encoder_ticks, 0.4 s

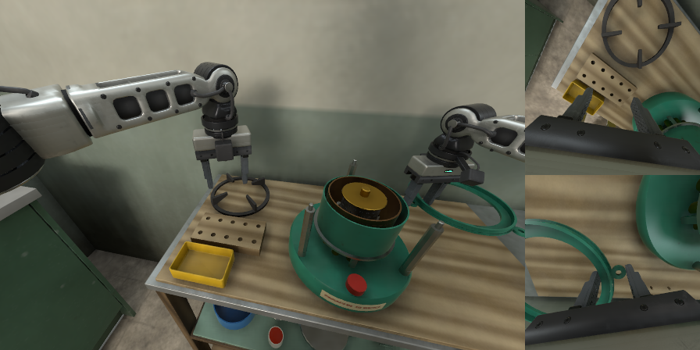R joints 87 75 -87 86 -91 90 17, 434 -470 114, 1 0 -100, 10 99 0, 46. L joints 99 7 -91 66 -81 94 -117, 508 4 183, 0 0 -100, 7 -100 0, 68. Torso joints 389. Base. Camera 127 -15 459, 81 -14 -58, -17 -99 0
3043,2902,1061,3026,1016,3075,2239,46,3178,2132,1009,2804,1122,3115,718,68,389,0,0,2048

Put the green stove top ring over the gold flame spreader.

3088,2925,1099,3099,1031,3163,2089,36,3178,2133,1009,2805,1121,3114,719,69,389,0,0,2048
